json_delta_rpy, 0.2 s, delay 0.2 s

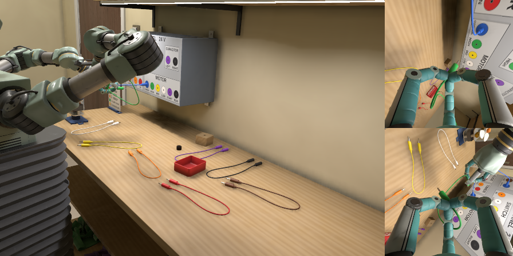R 429 -97 291, 54 47 -70, 75 11 65, 1, tips 0 -6 130, 9 4 133, -9 4 133. L 579 31 224, 67 -49 -56, 73 32 60, 1, tips 0 6 129, 9 -4 132, -9 -4 132. Base. Camera -398 -1107 533, 77 56 -31, 60 -80 5

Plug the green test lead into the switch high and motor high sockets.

{"right": {"position": {"x": 6.1, "y": 4.1, "z": 2.6}, "rotation": {"roll": -5.7, "pitch": -4.5, "yaw": 4.7}, "grip": 0.00}, "left": {"grip": 0.00}}
